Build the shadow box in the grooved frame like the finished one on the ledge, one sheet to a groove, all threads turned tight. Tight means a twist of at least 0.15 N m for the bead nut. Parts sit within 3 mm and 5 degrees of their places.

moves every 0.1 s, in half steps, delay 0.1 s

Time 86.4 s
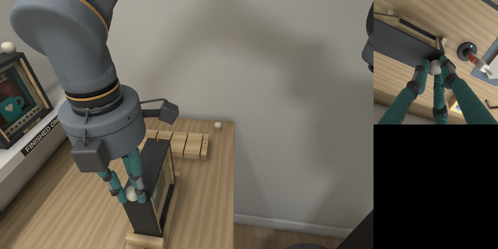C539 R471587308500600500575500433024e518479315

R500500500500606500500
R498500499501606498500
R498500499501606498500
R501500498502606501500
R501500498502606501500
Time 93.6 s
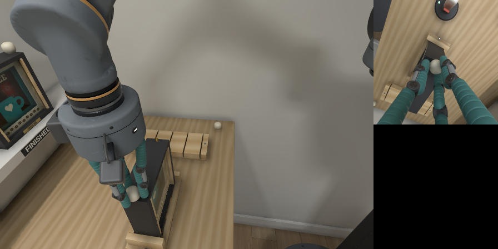C539 R471587307500600500437500422024e517477313

R500500500500606500500e502498501
R502500501500606500500
R502500501501606498500
R500500500501606498500
R500500500501606498500
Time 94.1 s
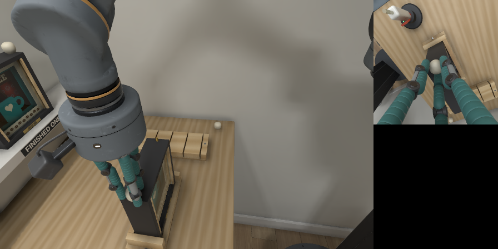C539 R471587307500600500401500512024e516476312

R500500500500606500500
R502500501500606500500
R499500502501606498500
R500500500501606498500
R500500500500598500500
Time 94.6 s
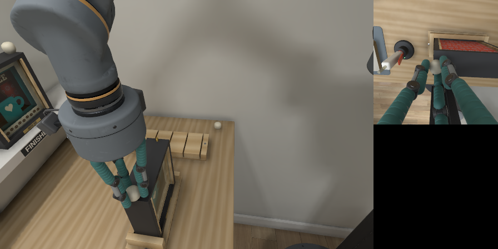C539 R470587307500600500458500591024e516475310

R502500501500560500500
R500500500501520498500
R500500500
hold
R500500500500500500500
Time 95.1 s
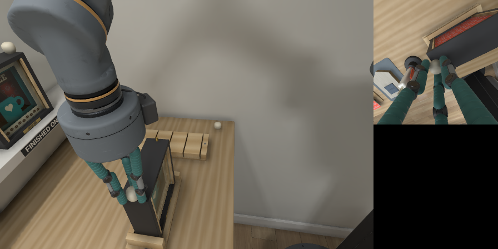C539 R470587307500600500493500600024e516475309

hold
R500500500500498500510
R500500500500494500500
R500500500500480500500
R500500500500460500500
